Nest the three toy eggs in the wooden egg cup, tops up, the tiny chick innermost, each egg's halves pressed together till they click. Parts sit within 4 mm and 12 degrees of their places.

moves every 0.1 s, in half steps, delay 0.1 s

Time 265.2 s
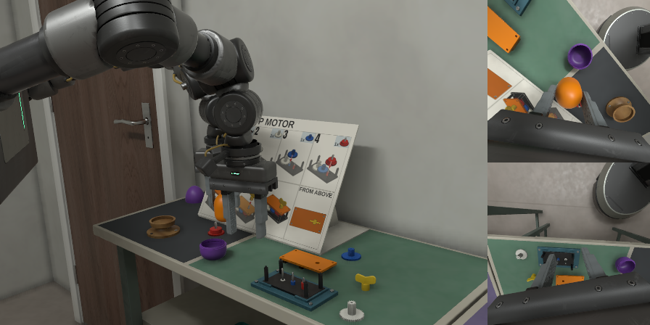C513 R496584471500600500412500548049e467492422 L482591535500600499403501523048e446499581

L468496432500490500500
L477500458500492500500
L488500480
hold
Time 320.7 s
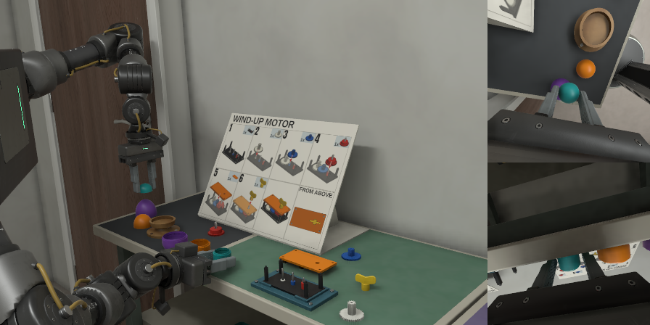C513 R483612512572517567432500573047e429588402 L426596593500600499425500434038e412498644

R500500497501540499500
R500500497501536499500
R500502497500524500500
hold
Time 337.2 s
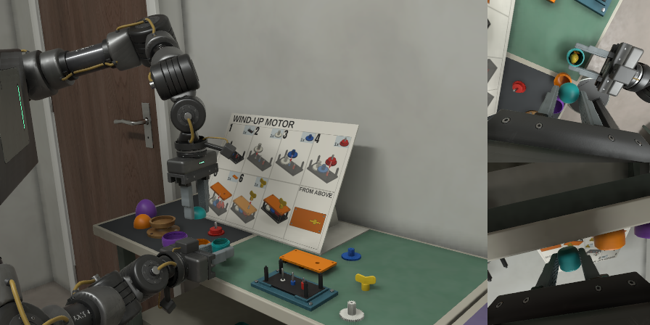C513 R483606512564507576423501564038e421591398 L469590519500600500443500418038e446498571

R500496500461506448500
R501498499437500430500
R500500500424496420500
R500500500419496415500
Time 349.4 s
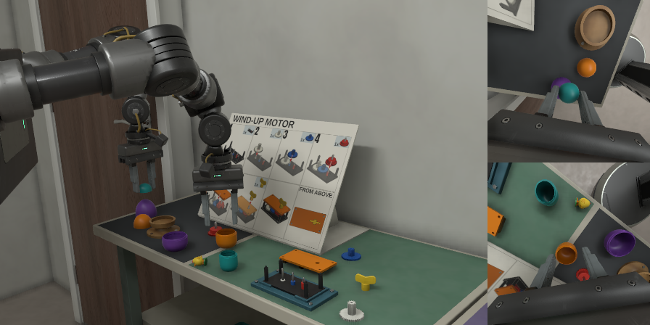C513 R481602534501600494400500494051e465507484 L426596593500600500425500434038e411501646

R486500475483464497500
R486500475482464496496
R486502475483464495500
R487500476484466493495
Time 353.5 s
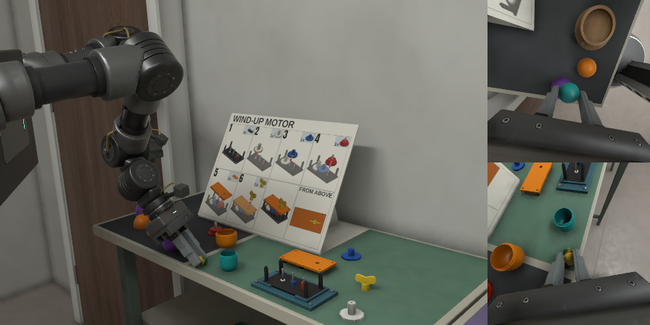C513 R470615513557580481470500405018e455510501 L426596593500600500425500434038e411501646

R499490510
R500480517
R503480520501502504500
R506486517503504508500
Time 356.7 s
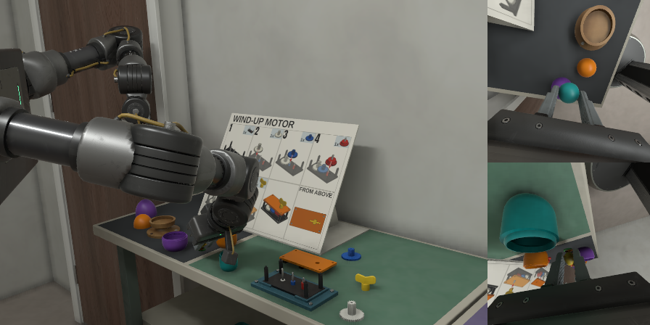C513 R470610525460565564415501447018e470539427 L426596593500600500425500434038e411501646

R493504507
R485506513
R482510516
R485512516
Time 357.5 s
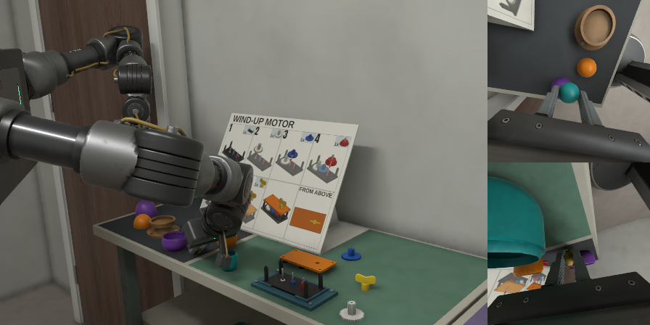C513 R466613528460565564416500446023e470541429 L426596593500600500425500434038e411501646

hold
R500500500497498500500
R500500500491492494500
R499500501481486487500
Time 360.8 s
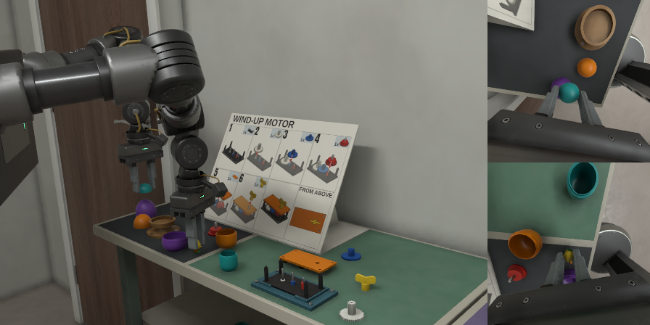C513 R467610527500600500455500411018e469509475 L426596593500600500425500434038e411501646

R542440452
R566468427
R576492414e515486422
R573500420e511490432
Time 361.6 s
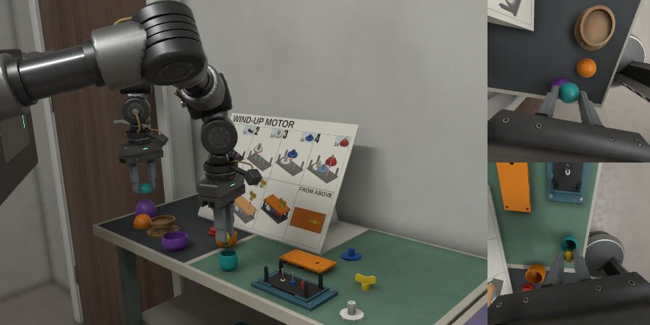C513 R485600507500600500455500411018e472500455 L426596593500600500425500434038e411501646

hold
hold
hold
R501508499
R503516497
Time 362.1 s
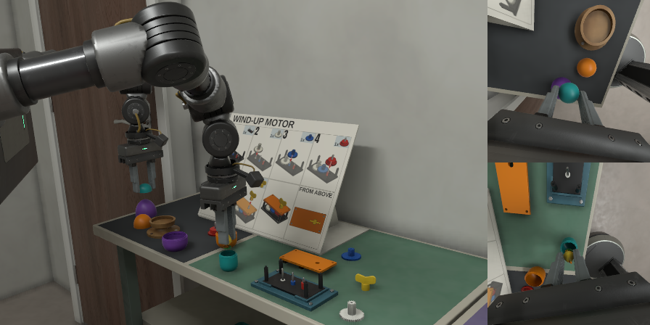C513 R485601506500600500455500411018e472501455 L426596593500600500425500434038e411501646

R503524497
R500528500
R497524500
R500516500
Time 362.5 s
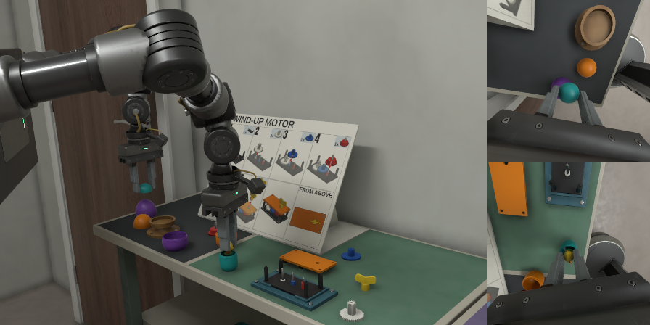C513 R486604506500600500455499411018e472504455 L426596593500600500425500434038e411501646

R500508500
hold
hold
hold
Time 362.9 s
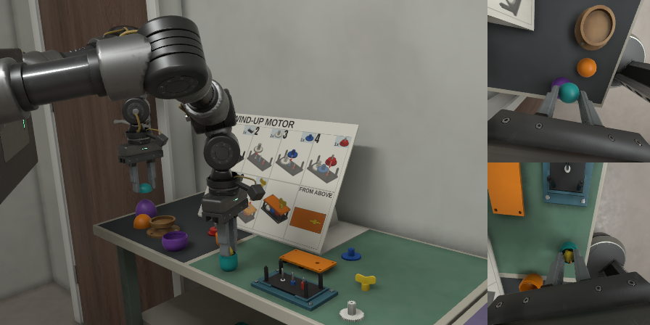C513 R486607506500600500455500411018e473506455 L426596593500600500425500434038e411501646

R500500500500500500515
R500500500500500500512
hold
hold
R500494500
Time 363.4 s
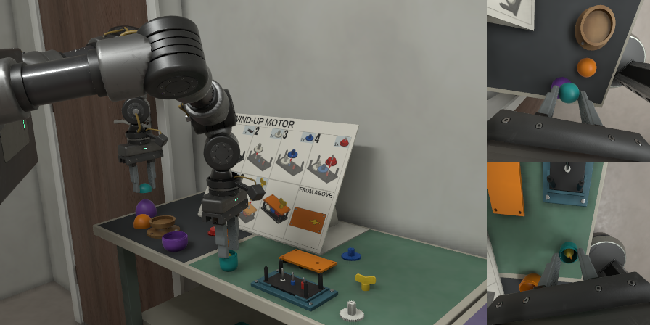C513 R486608506500600500455500411033e473506455 L426596593500600500425500434038e411501646

R500482500
R501462499
R500436497
R511426486500506500500
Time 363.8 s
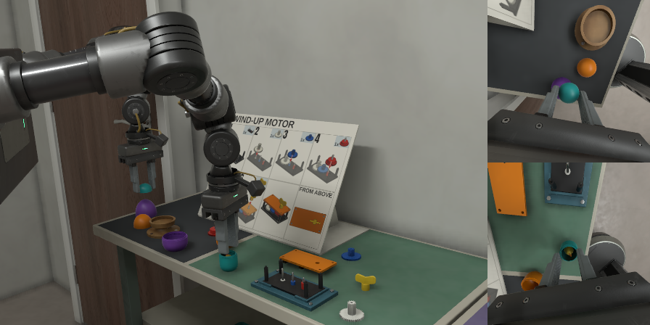C513 R486605506500600500455500411030e472503455 L426596593500600500425500434038e411501646

R531434469500514500500
R548452451500524500500e494468460
R559470443500532500500e497484458
R562480440500536500500e498492462
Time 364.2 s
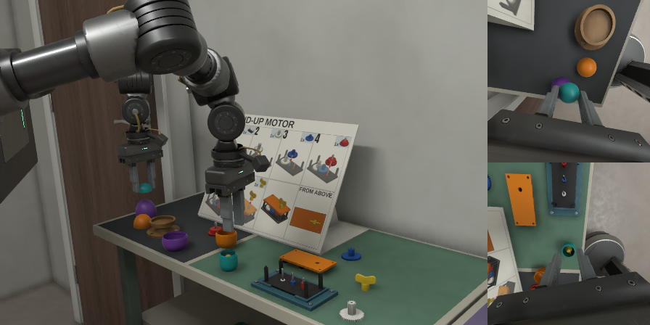C513 R490592502500600500449500414030e471495449 L426596593500600500425500434038e411501646

R563484439500538500500
R560482439500538500500
R560484439500538500500
R559484440500538500500
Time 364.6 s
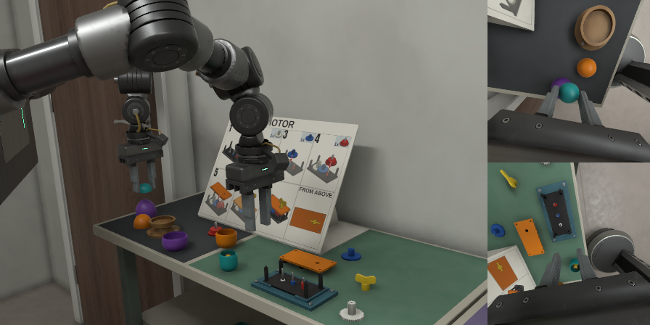C513 R503588489500600500427500431030e471494441 L426596593500600500425500434038e411501646

R559486443500536500500
R550486451499530499500
R535490464499522499500
R520494480499512499500
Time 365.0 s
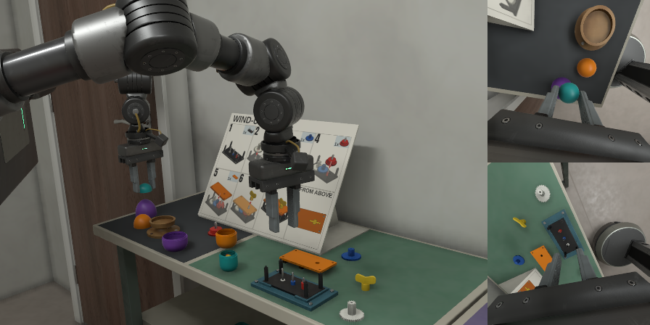C513 R515585477500600500413500451030e471495438 L426596593500600500425500434038e411501646

hold
R501500499500502500500
R500500500
hold
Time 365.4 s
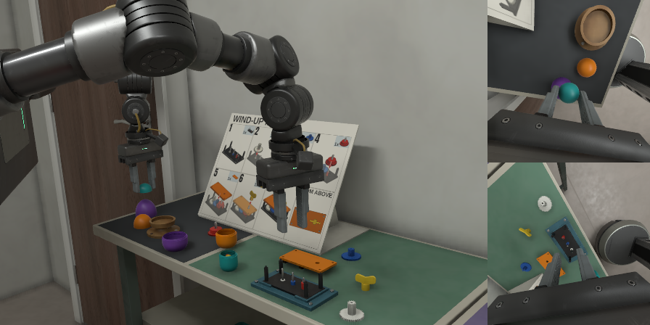C513 R517584475500600500410500456030e471495438 L426596593500600500425500434038e411501646

L501500499
R504500490 L507500490
R511500480 L514498477
R524500462 L531498454
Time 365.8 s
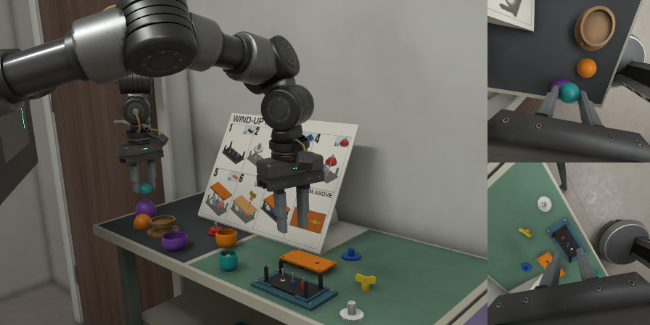C513 R517584474500600500410500456030e471496437 L426596593500600500425500434038e412501645

R531500449 L545498435e564488437
R529500453 L559500417e576488420
R519500466 L566498407e575492409
R510500484 L566498405e568498410
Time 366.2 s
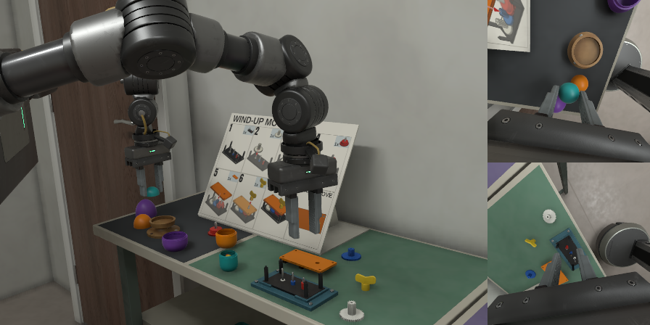C513 R522584467500600500410500456030e471496435 L433596583500600500425500434038e424499634

L564498406e560498410
R500498500 L564498406e554500408
L566498405e549502405
L566498405e542504409
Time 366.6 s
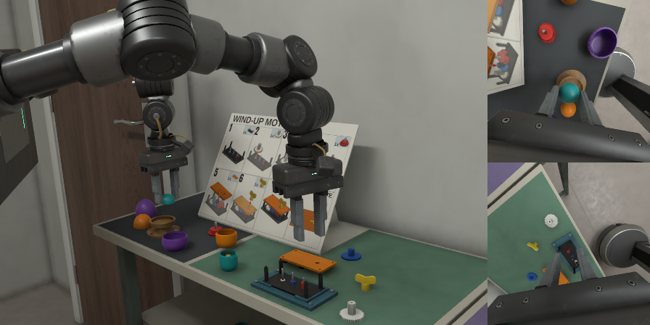C513 R524584464500600500410500456030e471497435 L446596565500600500425500434038e436498615

L566500405e537508405
L567498406e532506402
L567498406e526506399
L566498405e520506397
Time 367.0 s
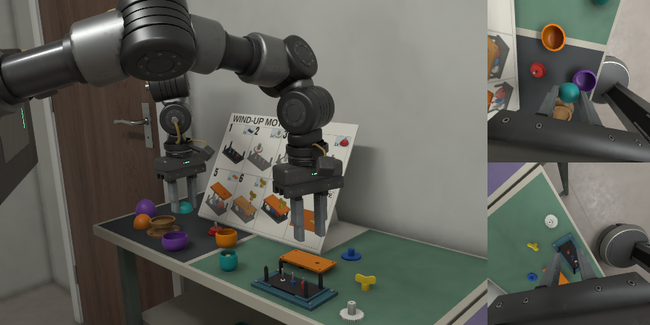C513 R524584464500600500410500456030e471497435 L459596546499600500425500434038e444500595

L566498405
L566498405
L566498407
L560500413
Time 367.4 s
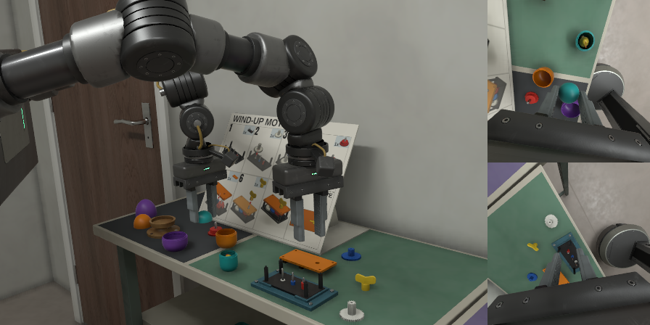C513 R524584464500600500410500456030e471497435 L472595526499600500425500434038e447501574

L556500423
L540500444
L527498464
L513498484
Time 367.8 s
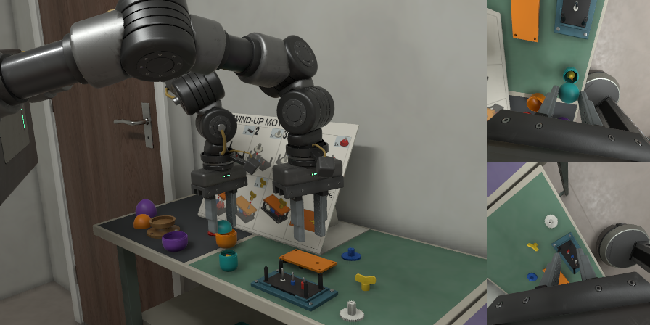C513 R524584464500600500410500456030e471497435 L484595508500600500425500434038e446505553

hold
hold
hold
hold
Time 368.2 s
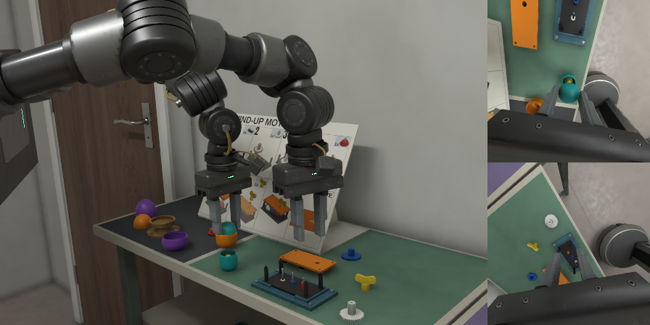C513 R524584464500600500410500456030e471497435 L486595506500600500425500434038e445506549

L499512501
L497526503
L499542501
L500550500
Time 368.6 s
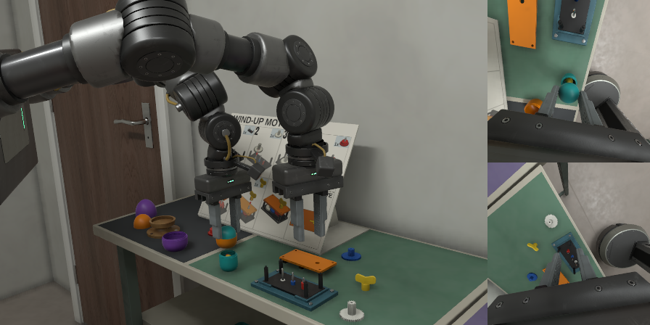C513 R524584464500600500410500456030e471497435 L485598507500600500425500434038e445507549

L500544500
L499532501
L500520500
L500516500
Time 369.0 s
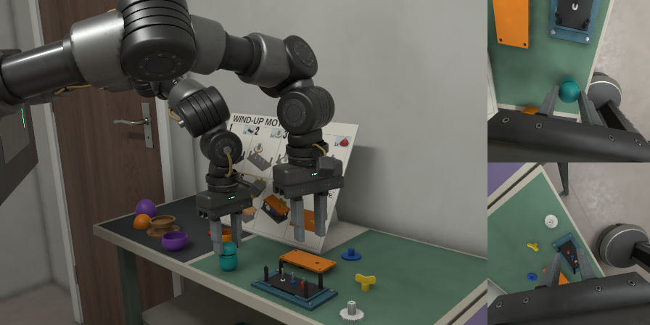C513 R524584464500600500410500456030e471497435 L485606507500600500425500434038e445513549

L500510500
L500508500
hold
L499506501
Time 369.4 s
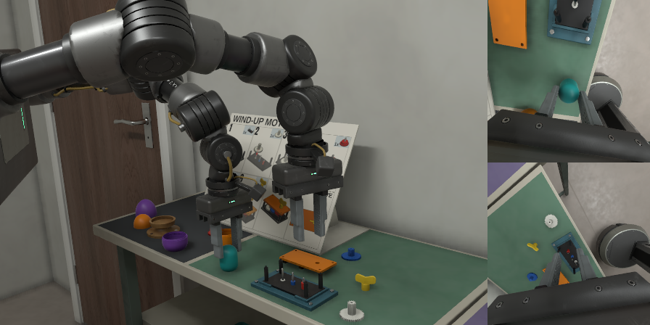C513 R523584464500600500410500456030e471497435 L486608506500600500425500434038e445515548

hold
hold
L499494501
L499480501
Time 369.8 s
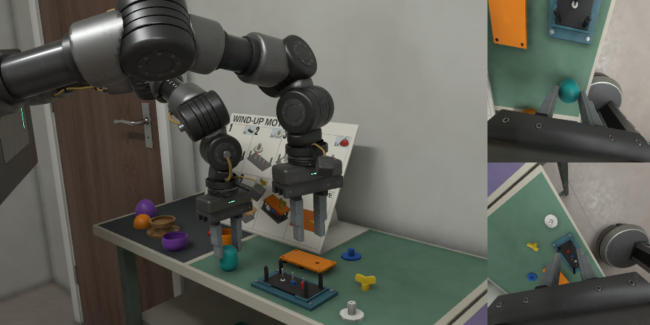C513 R523584464500600500410500456030e471497435 L485608506500600500425500434038e446515548

L500450503
L500426508
L496422535
L494432567
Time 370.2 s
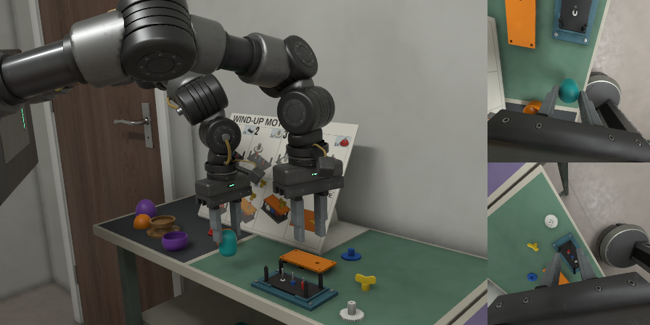C513 R524584464500600500410500456030e471497435 L485598508501600500425500434038e445509550

L492456593
L491480606
L491494603
L491498589
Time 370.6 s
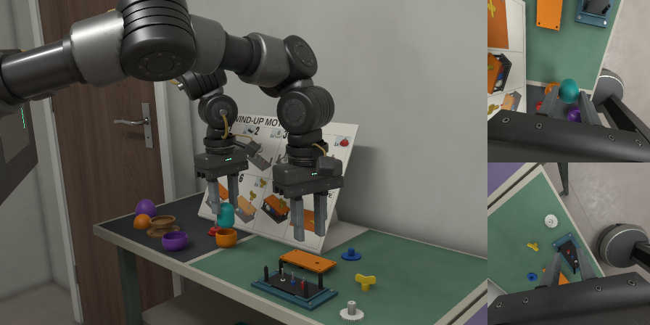C513 R524584464500600500410500456030e471497435 L484590523501600500425500434038e447500568

L494500564
L495500540
L497500520
hold
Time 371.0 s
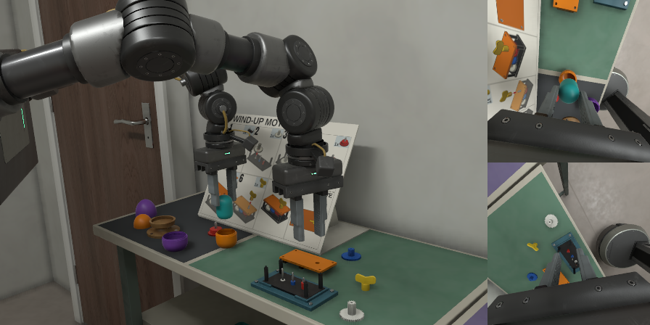C513 R524584464500600500410500456030e471497435 L483590538500600500425500434038e446498581

hold
hold
L500512500
L500528500
L500550500
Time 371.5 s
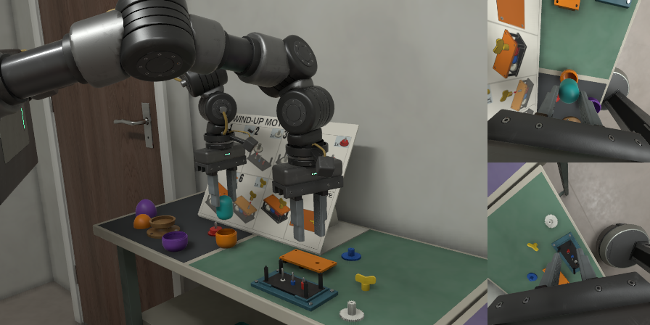C513 R524584464500600500410500456030e471497435 L483591538500600500425500434038e446499582

L500562500
L500562500
L499552499
L499536499
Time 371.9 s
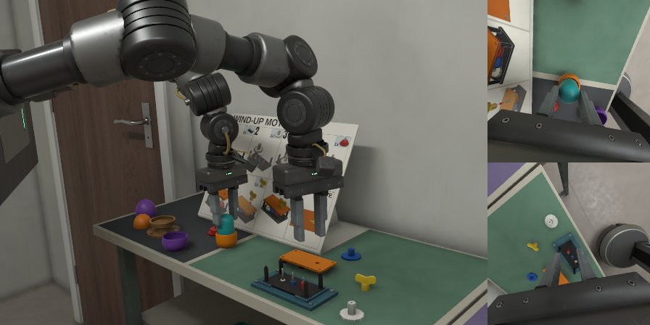C513 R524584464500600500410500456030e471497435 L483602538500600500425500434038e447506581

L499522499
L500510500
hold
hold
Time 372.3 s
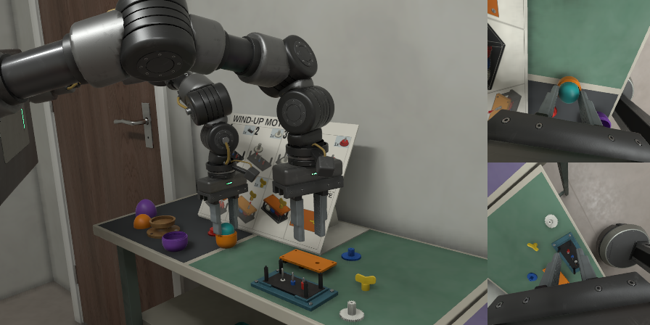C513 R524584464500600500410500456030e471497435 L483607538500600500425500434038e448510581

L499500501500500500515
L499500501500500500511
hold
L500500500
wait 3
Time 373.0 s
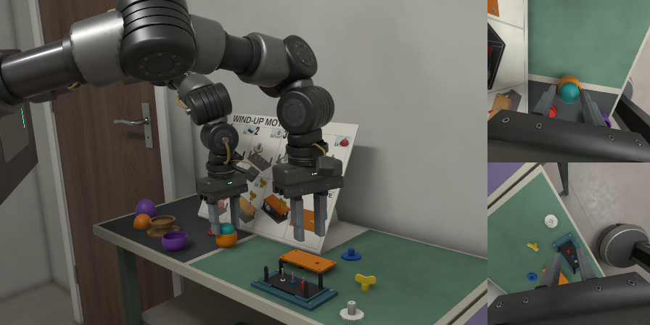C513 R524584464500600500410500456030e471497435 L483607538500600500425500434049e448510581

L500500500
L500498500
L500488500
L497474503500500500504
L480456514
L459448527500500500505e486450548
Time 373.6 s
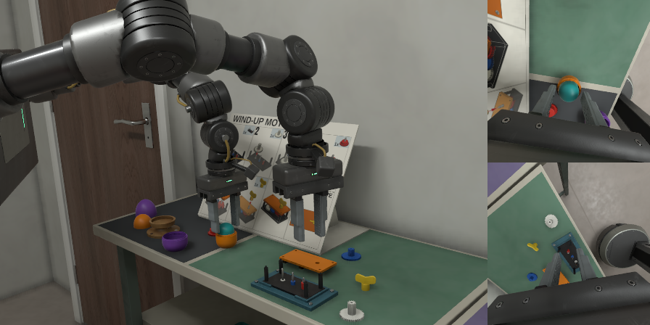C513 R524584464500600500410500456030e471497435 L483605538500600500425500434052e448509581

L434462547
L414482562500500500504
L402498569
L402502569499500501504
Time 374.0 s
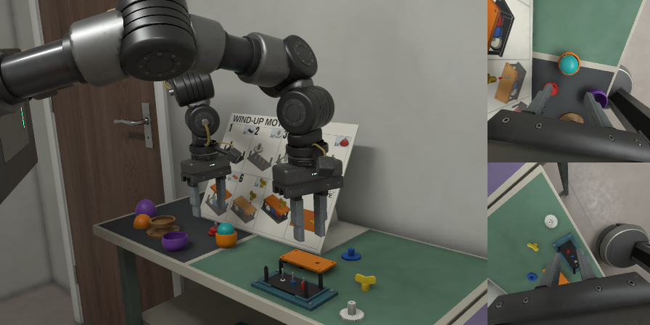C513 R523584464500600500410500456030e471497435 L471598546501600500425501434061e444501594

L402504569
L402504569
L400504570
L402502569e457494575
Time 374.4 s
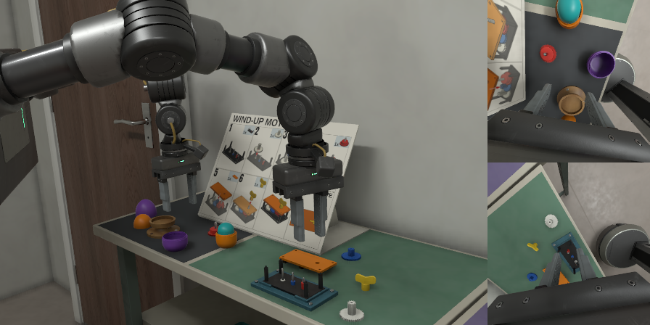C513 R524584464500600500410500456030e471497435 L452598560501600499425500434065e438501613

L403504570e455496565
L406510567
L421536555
L442562539
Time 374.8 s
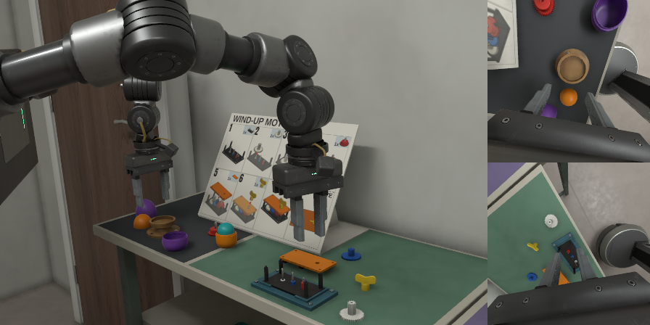C513 R524584464500600500410500456030e471497435 L433599574501600499425500434065e429500627

L471572521
L490564507501500501500
L499550501
L499536499
